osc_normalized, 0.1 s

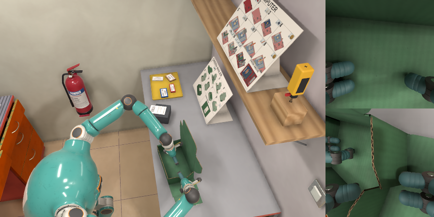R 629 -11 53, -4 73 -68, 43 -61 -67, 40, tips 0 -29 129, 12 28 130, -12 28 130. L 603 166 11, 21 7 -98, 20 -98 -3, 56, tips 0 37 134, 12 -36 136, -12 -36 136. Base. Camera 489 -701 1404, 5 68 -73, 99 -13 -5

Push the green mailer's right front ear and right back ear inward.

[0.007, 0.012, -0.026, 0.002, -0.147, 0.094, 0.36, 0.000, 0.000, 0.000, 0.000, 0.000, 0.000, 0.000, 0.000, 0.000, 0.000, 0.000, 0.000, 0.000, 0.000, 0.000, 0.11, 0.000, 0.000, 0.000, 0.000, 0.000, 0.000, 0.000, 0.000, 0.000, 0.000, 0.000, 0.000]
